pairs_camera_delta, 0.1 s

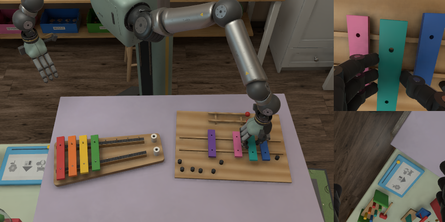R -513 -182 1420, -1 62 79, 63 61 -48, 126, tips 0 -75 145, 23 74 147, 0 74 147, -23 74 147. L 338 122 1367, -5 62 78, 100 7 1, 25, tips 0 22 145, 23 -21 147, 0 -21 146, -23 -21 147. Base. Camera 1210, 1 -62 -79

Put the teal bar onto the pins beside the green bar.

R: position x=+0 y=+0 z=+0 | L: position x=-29 y=-18 z=-24 rotation rx=+0.1 ry=-0.3 rz=-0.4 grip=-15 thumb thumb_x=+0 thumb_y=-13 thumb_z=-4 index index_x=+0 index_y=+7 index_z=-2 middle middle_x=+0 middle_y=+6 middle_z=-2 ring ring_x=+0 ring_y=+7 ring_z=-2 | base forward=+0 left=+0 turn_left=+0.0
